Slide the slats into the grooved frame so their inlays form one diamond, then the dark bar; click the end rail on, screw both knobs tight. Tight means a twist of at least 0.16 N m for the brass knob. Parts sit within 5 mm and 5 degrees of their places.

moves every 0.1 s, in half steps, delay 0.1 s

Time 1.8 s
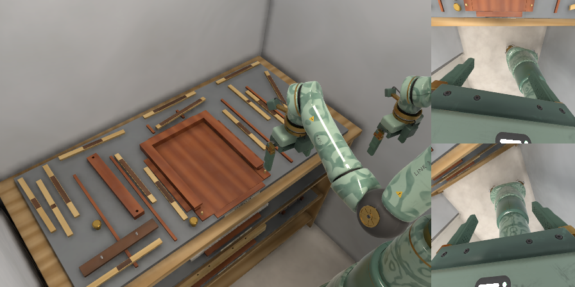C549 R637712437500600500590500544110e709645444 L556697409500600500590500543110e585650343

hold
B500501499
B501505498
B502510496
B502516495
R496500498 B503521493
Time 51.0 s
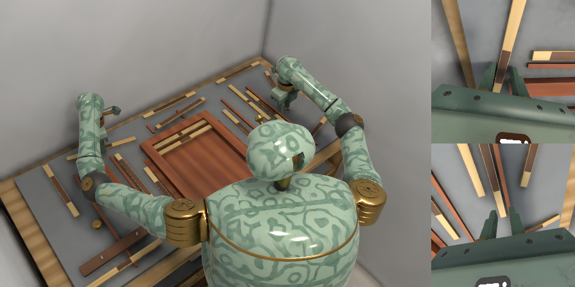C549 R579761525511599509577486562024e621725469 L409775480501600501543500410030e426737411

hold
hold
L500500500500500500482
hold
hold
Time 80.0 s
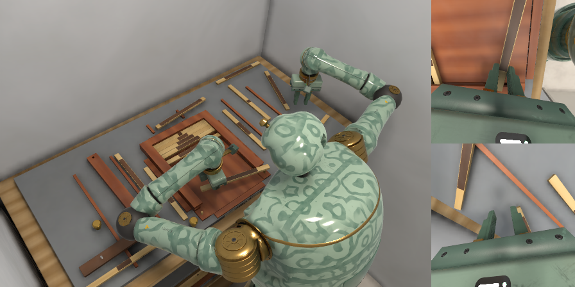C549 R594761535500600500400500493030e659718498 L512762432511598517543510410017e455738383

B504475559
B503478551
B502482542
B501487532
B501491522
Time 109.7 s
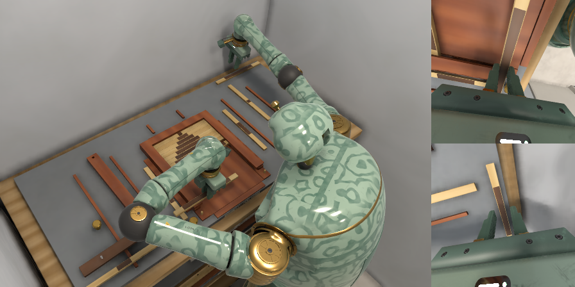C549 R531761591490599512439484577030e580724528 L507764424500600500562500421017e464706367

R498538501 L549506519
R500552503500498500500 L568510527
R501552502 L582514531500500497500
R500544500 L586514533
R499532498 L570520526
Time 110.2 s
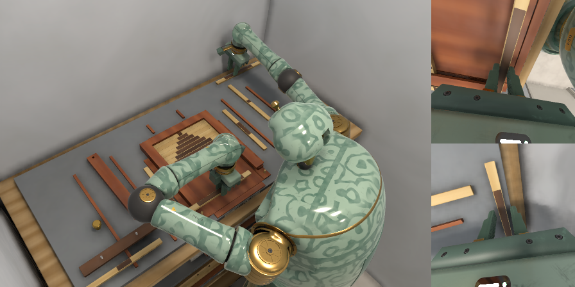C549 R531772591490599512438484577030e581729528 L520766430500600499562499421017e469705381

R500522497498500501483 L545526517
R500512497 L522534508e508534522
L508536504e500538510
L495530509
R500502500500500500495 L487518516
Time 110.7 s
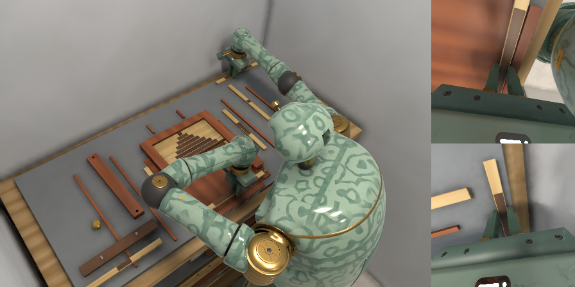C549 R531777591490599512438484577017e581731528 L531773434501600499562499422017e474711392

L481508521
L476506527
R500490500 L469506535
R500474497 L463504543
R501444494 L455504555
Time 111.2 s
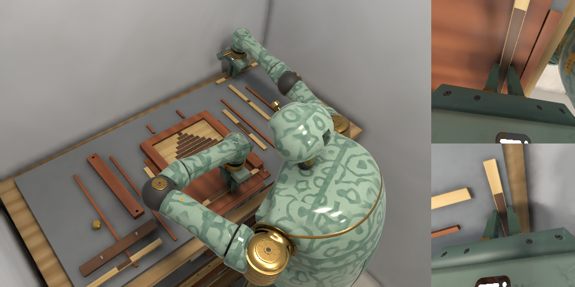C549 R531776591490599512438484577017e581731528 L526775441502600499562498422017e473713392

R500426484 L448502563
R499434452 L445502568
R501458416499500498500e567520510 L445500568
R505482395e577518509 L448500566
R504494388496500498500 L453498559
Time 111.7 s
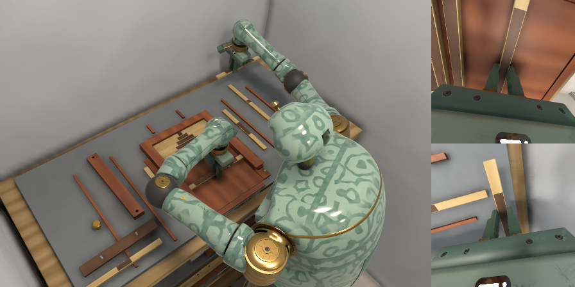C549 R531763584489599513438483577017e589731530 L515775455502600499562498422017e476716396

R503500384 L464498545
R502502382496500498500 L477498529501500502510
R505502383495500497500 L490498513501500502504
R505502385 L495498504
R502502385
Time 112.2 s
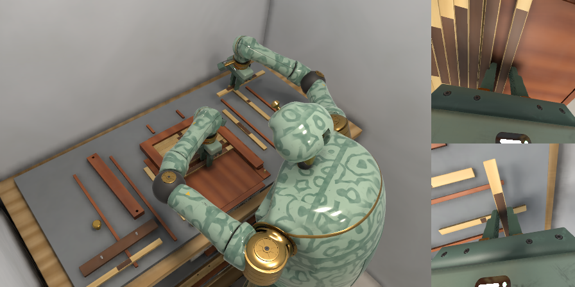C549 R532761552491599512438485577017e604731531 L505775467502600499562499421023e480718400

R502502385496500498500 L502496499
R503502384 L502486499
R503502384 L500470497500498500509
R503500384496500498500 L496448493500494500500
R502500385 L493432488500488500500
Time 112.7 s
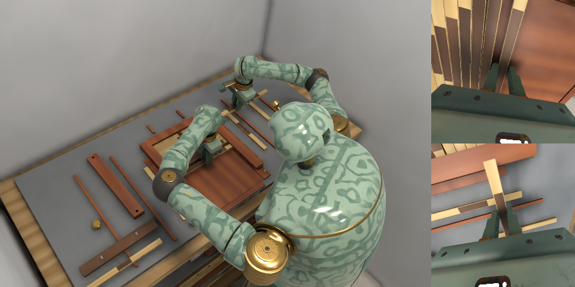C549 R532762525492599511438487578017e605728531 L505774467501600500562499422021e479716400

R502500385 L482444478500478500500
R502500385e445496499 L475466469500468500500
R502500385496500498500e430496493 L470486463500462500500
R502502385 L468494464500460500500
R502500392 L468498464500460500500
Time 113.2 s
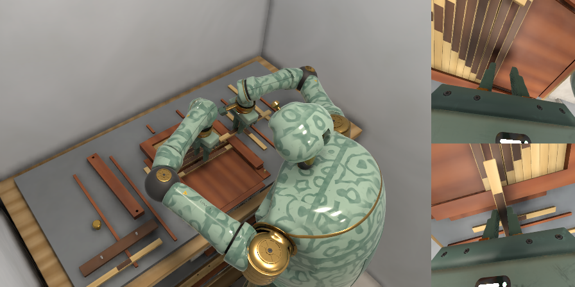C549 R533762492493599509438488578017e592726531 L500761461501600500578499438030e475706393

R503500405 L470498463500462500500
R503500431496500498500 L470498463498462501500e481492461
R500500456 L470498463498462501500
R501498479 L471500464500462500500
L469498466500462500500
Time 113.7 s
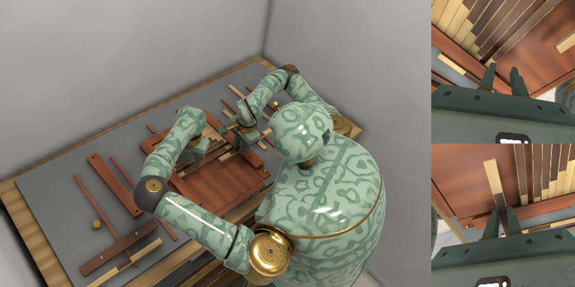C549 R534762472494600508438490578017e576723527 L492761452501600500594499466030e470702383

L468498464500462500500
L470498463500462500500
R500500500 L470498463500460500500
L471498464500462500500
L468498464498462501500
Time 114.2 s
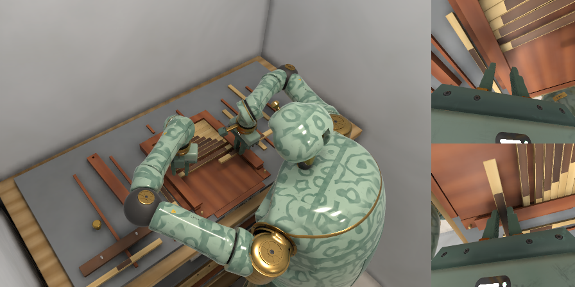C549 R534762471494600507438491578017e575722527 L484761443501600501600499501030e467699372

L468498464498462501500
L471498464500462500500
L470498463500462500500
L470498463500462500500
L471498467500462500500
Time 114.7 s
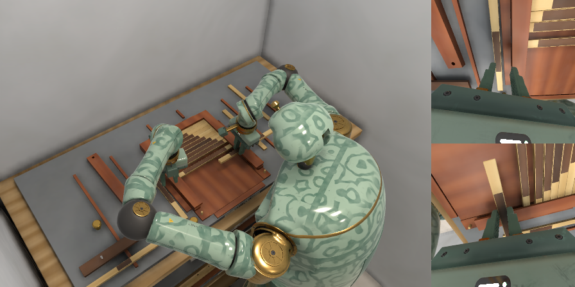C549 R533762471494600507438491578017e575722527 L475761433500600500592500540030e465696362

L477498475498472501500
L485498481498482501500
L494498489500490500500
L499498496
hold
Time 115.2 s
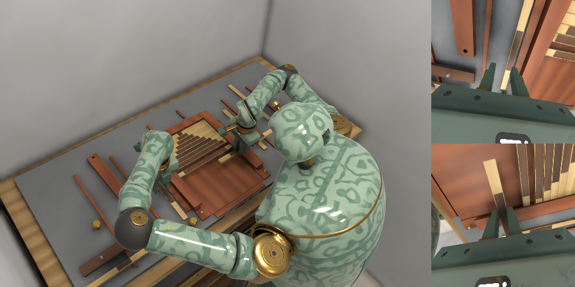C549 R533762471494600507438491578017e575722527 L469761427500600500580500560030e465695355

hold
R499500486
R493502469
R485504440e435498471
R479506417e411498454
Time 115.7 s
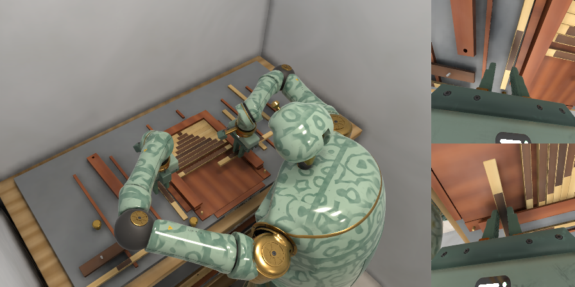C549 R532763467494600507438491578017e572722526 L469760427500600500580500560030e465695355

R475508399500498500500e398496438
R473510391e397494424
R471510389e403496416
R472512393e417502418
R478516412496500501500
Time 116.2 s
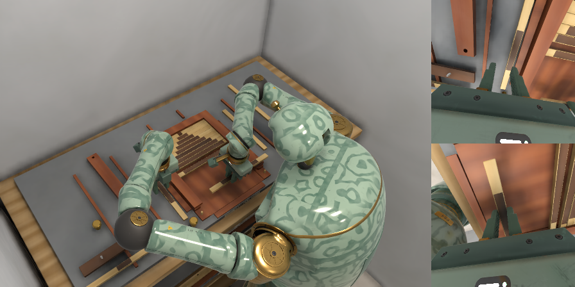C549 R526765442494600508438490578017e546720508 L469761427500600500580500560030e465695356

R485522437
R493532467
R497540490
R492532509
R487518519e513528513
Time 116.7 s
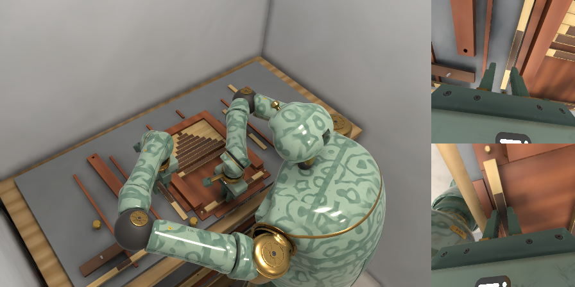C549 R522772428494600506438491578017e537726496 L469760426500600500580500560030e465695355

R482506525e515520516
R477504532e517516517
R469504544e522514524
R456502557501500502500e526514528
R449500567e527514527
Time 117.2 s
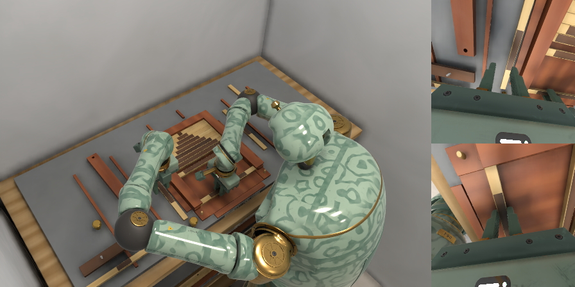C549 R517775435494600506438492578018e542731501 L469760426500600500580500560030e465695355

R444498571e527514527
R444496574e523512522
R449496567e518512516
R459496551e512508508
R475496533501500502510e505504503
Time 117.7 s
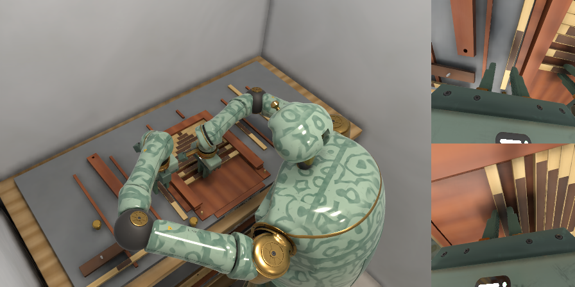C549 R501775455494600506437492578017e548734508 L469761427500600500580500560030e465695355

R490496516501500502504e503502500
hold
R500498500
hold
hold
R502496499
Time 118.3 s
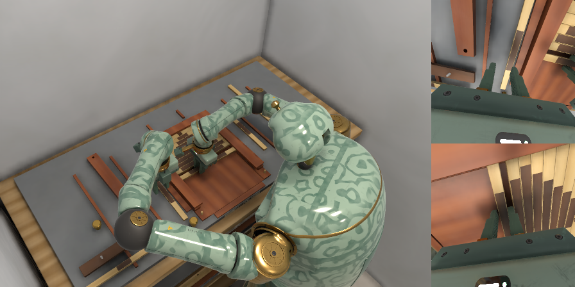C549 R499774458494600506437491578021e549735508 L469761427500600500580500560030e465695355

R502486499
R502470499500500500509
R509444505
R521428516
R546444540500496500500e540460542
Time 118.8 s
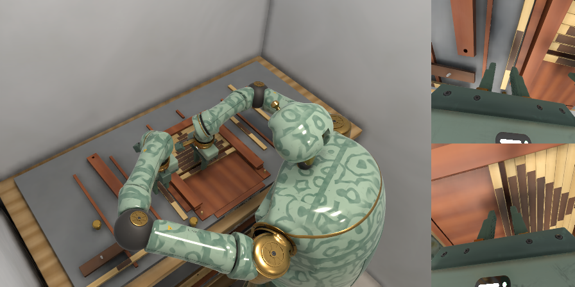C549 R500768458494600506437491577030e549729509 L469761427500600500580500560030e465695355

R570472564499494498500e571490558
R582492578496494498500
R584498578496494498500
R586500577499494498500
R587500579499494498500e617510542
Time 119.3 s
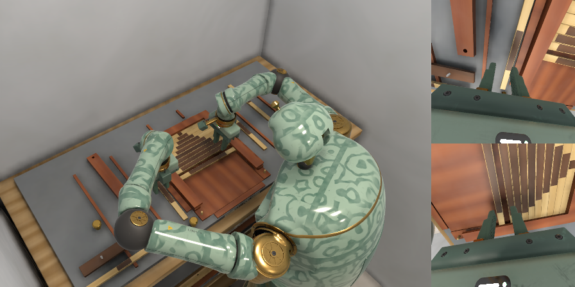C549 R516760474493600504434493575030e568725523 L469761427500600500580500560030e465695355

R586502580497494497500e622514532
R587502581497494497500e629508522
R587502579499494498500
R587502579500494497500
R587500579500494497500
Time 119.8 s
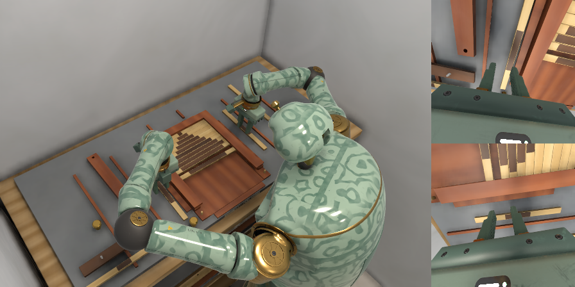C549 R539760495493600501430495571030e601727531 L469760427500600500580500560030e465695355

R589500574497494497500
R597500565499494498500
R603500553499492498500
R608498538499492498500
R611498525499494498500
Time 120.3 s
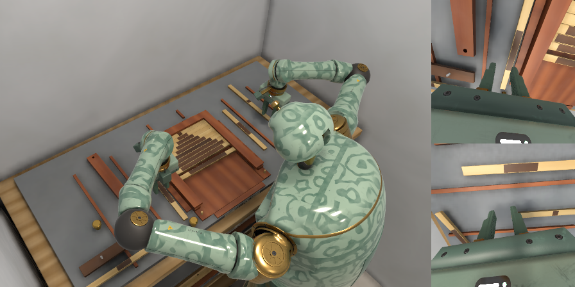C549 R563761514494600499426497567030e638715523 L469760427500600500580500560030e465695355

R615498512499494498500
R618498502497494497500e595454394
R617500495497494497500
R615500492499494498500
R608500490499494498500
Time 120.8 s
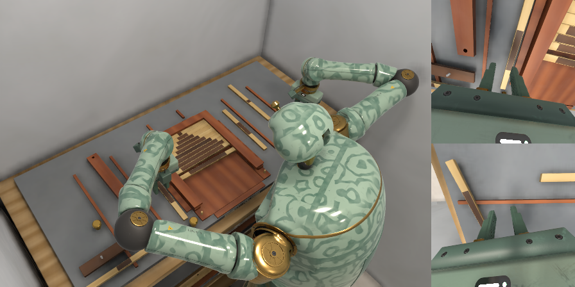C549 R593761517495600497422498563030e665699497 L469761427500600500580500560030e465695355

R595498490497496497500e545506406
R570498494497496497500
R544500497
R522500498
hold
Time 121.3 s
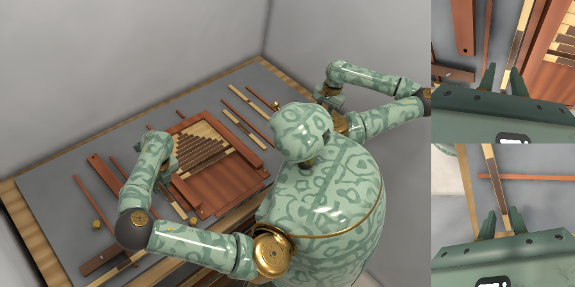C549 R614761515496600496420499560030e676700475 L469760427500600500580500560030e465695355

hold
hold
hold
R503510500
R504522502
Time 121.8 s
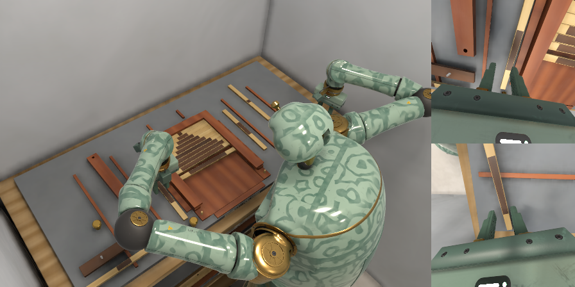C549 R615761515497600496420500560030e676700474 L469760427500600500580500560030e465695355

R504538502500500503500
R503550503
R503550503e504532507
R501542502
R502532499
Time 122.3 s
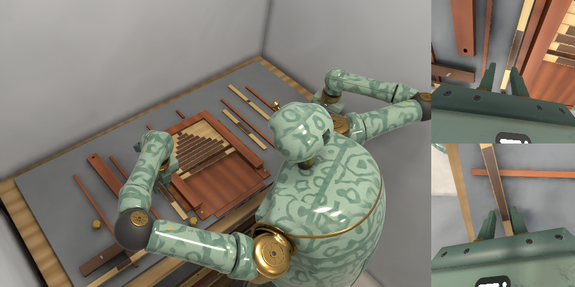C549 R616771516495600495420499560030e677705475 L469760427500600500580500560030e465695355

R502524499
R502512499
hold
hold
R500498500500500500482
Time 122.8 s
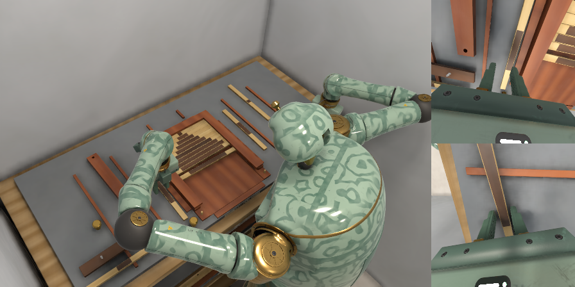C549 R616776516495600495420499560030e677708476 L469760427500600500580500560030e465695355

R500500500
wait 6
R500498500
R500488500
R500472500
R496446498e499478496
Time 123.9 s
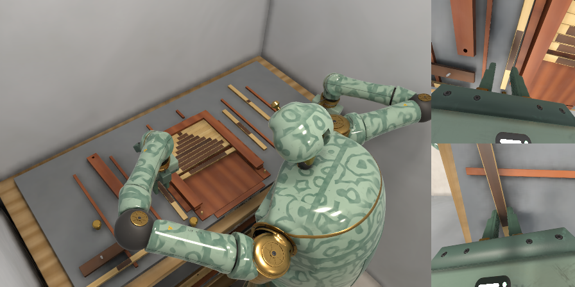C549 R616776516495600495420499560017e677707476 L469760427500600500580500560030e465695355

R486428499e493468504
R452438501500504500500e480466539
R417460503502506499500e462472580
R396484505502506499500e447484605
R390496504500506500500e435500613
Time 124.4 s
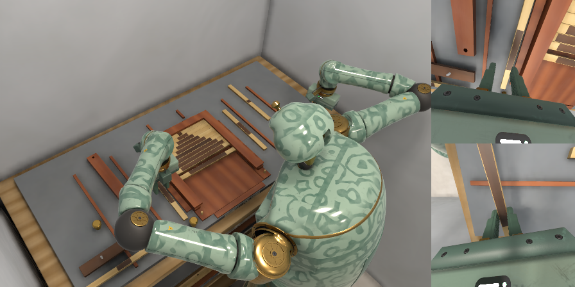C549 R609762516496600496421499561017e672700484 L470760426500600500580500560030e465695355

R389500503500508500500e427516613
R388502501501508502500e416532609
R388502496503508500500e403548605
R389502484503508500500e395568596
R395502467501508502500
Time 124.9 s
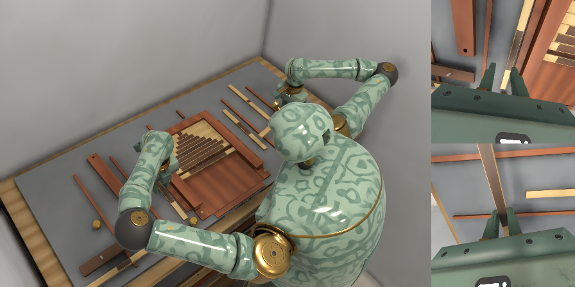C549 R580761516497600497425500566017e651705513 L469760427500600500580500560030e465695355

R404502449500508500500
R416502432502510499500e370582549
R427502417502510499500
R441502406500508500500
R450502401500508500500
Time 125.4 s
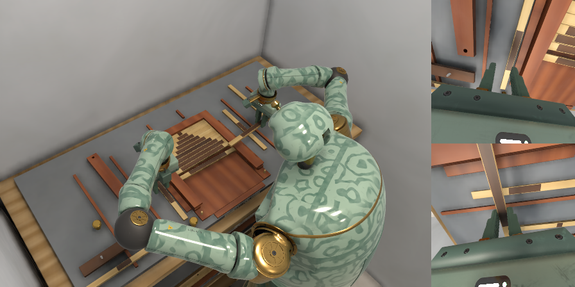C549 R555762504498600499430500572017e619726530 L469760427500600500580500560030e465694356

R453502399500508500500
R455502400500508500500
R460500406499508498500
R464500418499508498500e394498478
R474500439
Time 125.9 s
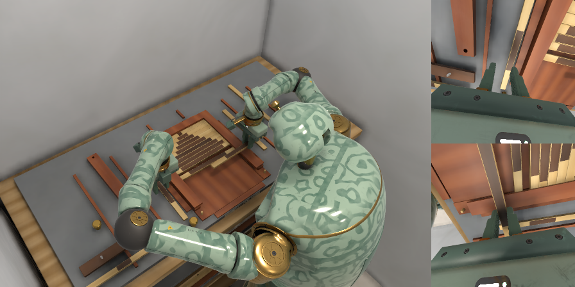C549 R541763476500600501436499577017e586727529 L469761427500600500580500560030e465695355

R484500461
R493500482498502501500
R501500494
hold
hold
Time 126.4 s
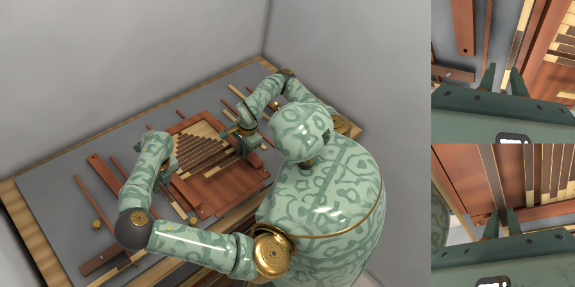C549 R537763467500600500438500578017e574727526 L469760427500600500580500560030e465695355

R501502489 L502508506
R501504473 L504520515
R502508449 L506538526
R505510427 L508548535502498499500
R506512412497498500500e421504454 L507550528
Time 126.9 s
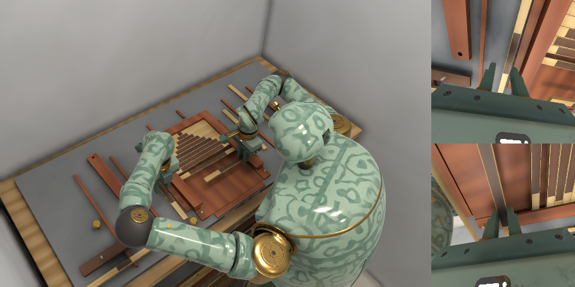C549 R537764461500600500438500578017e569727524 L470765430500600500580500560030e465697359

R506514410e419512445 L504544515
R505522427 L502536506
R504528451 L501526502500500500483
R502534477 L501514502
R501536494
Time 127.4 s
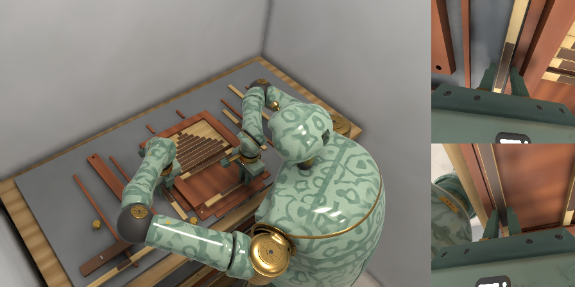C549 R538770442500600500437500578017e551729512 L471776434501600500580499560030e464704364

R494530508
R487518519
R483506524e522516511 L502502499500500500495
R479502528e520512512 L502500499
R472502536e524510514 L502490499
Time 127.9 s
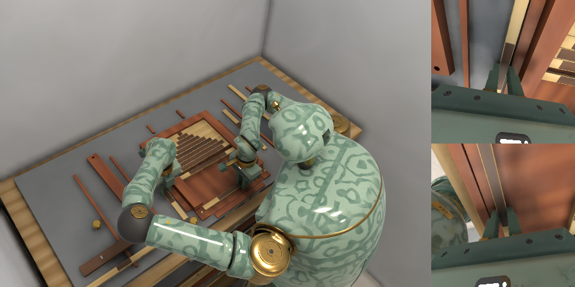C549 R536776443500600499437501578017e555736513 L471776434501600500580499560017e464704364

R465502546e528508516 L502472499
R459500557e532508518 L504444499500504500500
R451498566e531508516 L509428498500510500500
R451498566e526506513 L519438495500522500500
R454496561e518504509 L528460493500534500500
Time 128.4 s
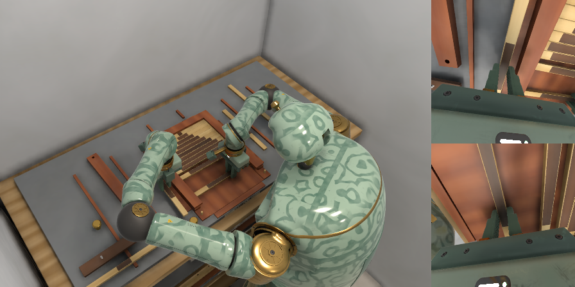C549 R526776456501600499437501578017e562738517 L472766434501600501582499558017e465698363

R465496546 L531482490500538500500
R478498530503500500510 L534494491500538500500
R490498516503500500504 L534500491498540501500
L533500493498540501500
L532500492499538498500
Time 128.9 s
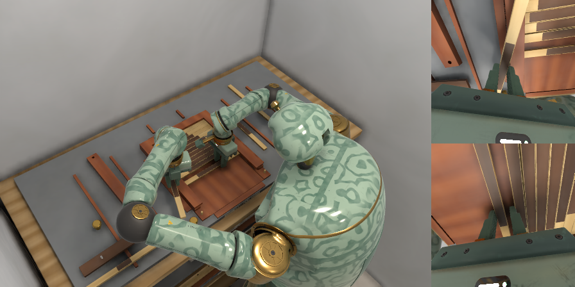C549 R518775467501600499438501578027e565739519 L480761432500600501596500527017e465697361

R500496500 L534500491499538498500
R500484500 L534500491500538500500
R500470500500498500510 L532502492500540500500
R505448503500494500508 L532500492500540500500
R509434511500488500500 L532500492500538500500
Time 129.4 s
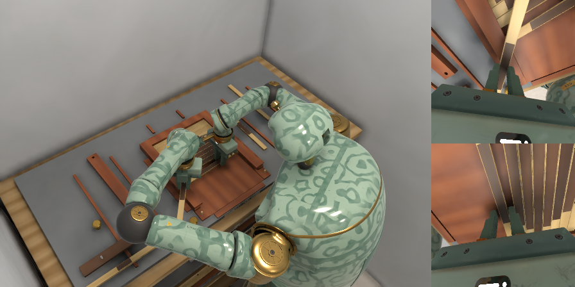C549 R518772467500600500437501578037e564736519 L488761430500600500600500491017e464699362

R515444521500476500500 L535500492500538500500
R518468532500466500500 L534502491500538500500
R520488538500462500500e538492521 L532502492500538500500
R522498539500462500500e542490520 L532500492500538500500
R523500538500462500500 L532500492498540501500
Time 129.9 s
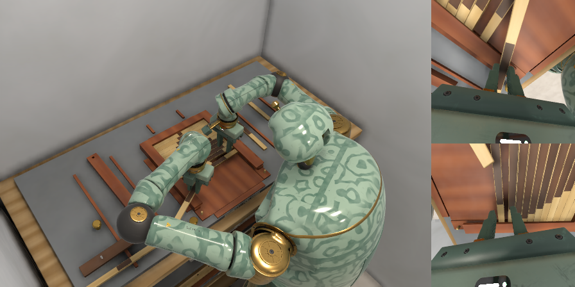C549 R521761473500600500421500561029e569727524 L497762427500600500590500457017e464701363

R522500536500460500500e540500514 L534500491498540501500
R522500536502460499500e540498514 L532500492499538498500
R520500538502462499500 L531500493499536498500
R520500538500462500500 L525500493500528500500
R522500539500462500500e544500513 L517500496500520500500
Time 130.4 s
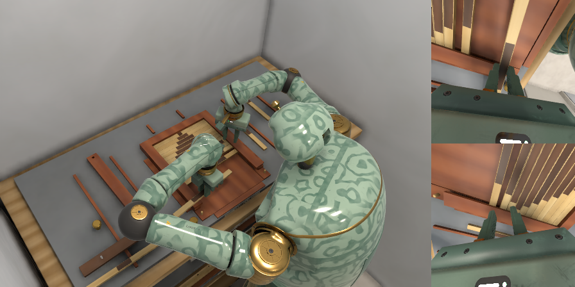C549 R527761484500600500404500529029e581727528 L505762425500600500569500428017e464703366

R522498539500462500500 L509500498500510500500
R520498538501460502500
R520500538501460502500e538500505
R522500536502462499500e539496507
R522500536502462499500
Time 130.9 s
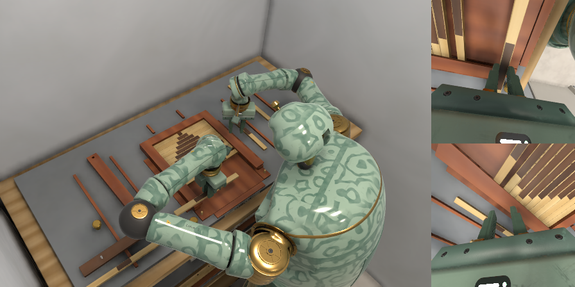C549 R531761493500600499400500497029e592728530 L507762425500600500562500422017e464704367

R520500538500460500500
R520500538500460500500e538498502
R522500539500462500500e537494501
R520498538501462502500
R521498535501464502500
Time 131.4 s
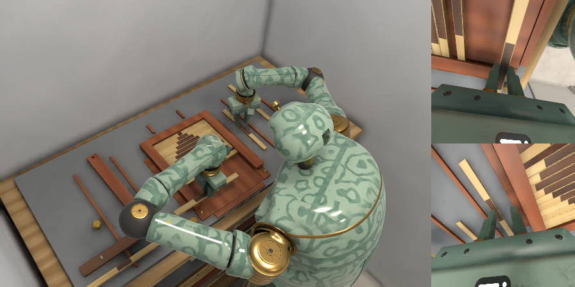C549 R537762504500600499409500458029e602728531 L507762425500600500562500422017e464704367

R517500527502470499500
R511500520502480499500
R505500509500490500500
hold
R502498499 L502498499
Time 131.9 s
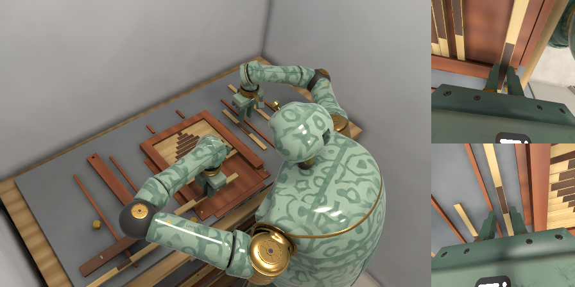C549 R541762511500600500421500439029e607729531 L507762425500600500562500422017e464704367

hold
R502500499 L503500500
R502508499 L513502503
R502520499 L526504510
R503538497 L552506520
R503550495 L575510529e523504572
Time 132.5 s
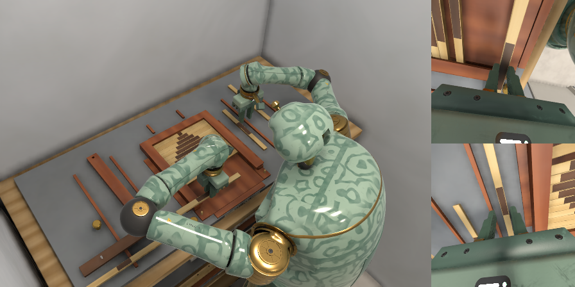C549 R541764511500600500421500439029e608730530 L510763426500600500562500422017e465704370

R503548497 L587514534500502497500e531506583
R502540499 L585516534e537504581
R502532499 L561524525e527514558
R502524499500500500483 L537532514
R499512498 L515538506
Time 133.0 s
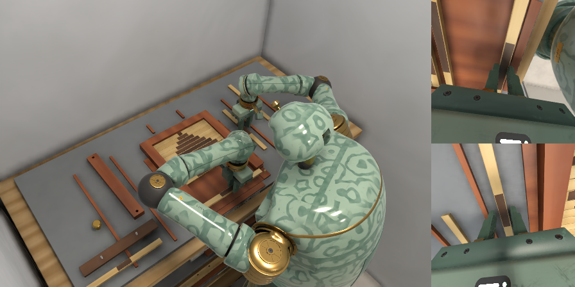C549 R541776510500600499421500439029e610736529 L529767434501600499562499421017e473705389

L503538503
L490526513
L482510522
L476506527
R499500498 L470504532
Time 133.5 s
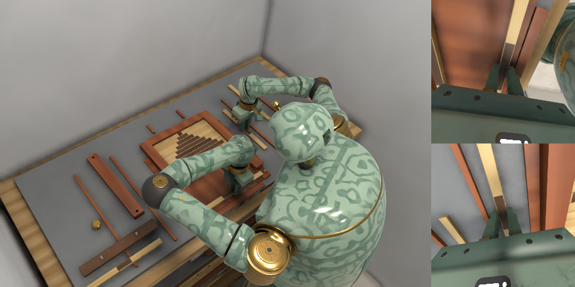C549 R541777510500600500421500439017e610737529 L530774437501600499562499421017e474710392

R499490498 L461504544
R499472498 L453502556
R501444494500504500500 L448500563
R500426490500510500500 L448498563
R498438478500522500500 L460498548
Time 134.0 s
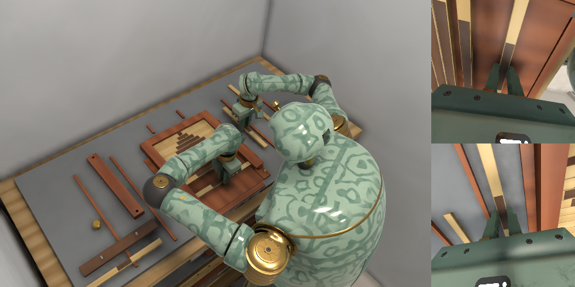C549 R541773510500600500421500439017e609734530 L521774447502600499562498421017e474713393

R498462466497534500500 L474498531501500502510
R497482461499540498500 L487498516501500502504
R497494461500540500500 Le501508502
R496500460500538500500
R496500460500538500500 L502496499
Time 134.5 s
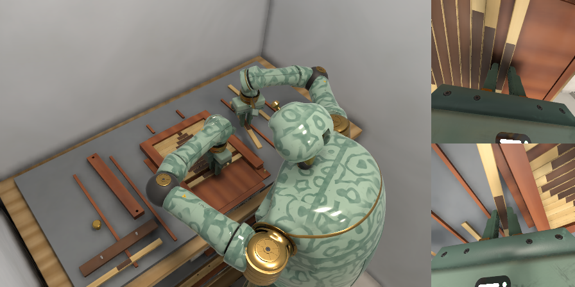C549 R540762502500600500406500465017e604727531 L513774457501600499562499421021e476714395

R497500461500540500500 L502486499
R497500461498540501500 L502470499500500500509
R497500461498540501500 L496446493
R497500461500538500500 L489430480
R496500460500538500500 L468444454
